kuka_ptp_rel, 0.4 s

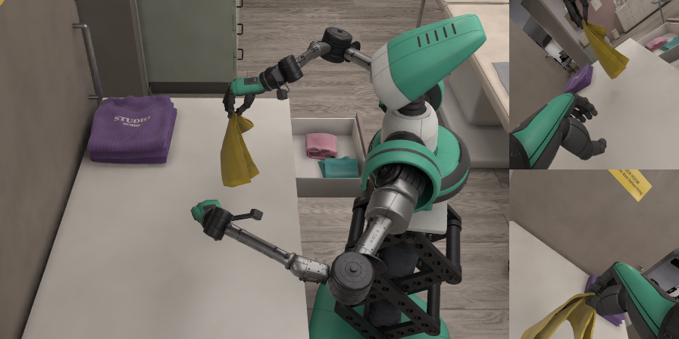R joints 101 34 -77 113 48 -77 64, 542 2 1133, 34 9 -94, 90 24 35, 0, tips 16 37 125, 22 52 126, 3 50 126, -12 46 122, -28 48 109. L joints 45 74 -35 96 115 -62 -52, 505 313 975, 11 -18 -98, -50 84 -21, 46, tips 15 -16 124, 21 -77 125, 4 -77 125, -13 -78 122, -27 -80 109. Torso joints 254. Base. Camera 134 1310 2139, 19 -72 -67, -97 -26 1

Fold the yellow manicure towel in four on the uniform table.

L: GRIP(46.2)
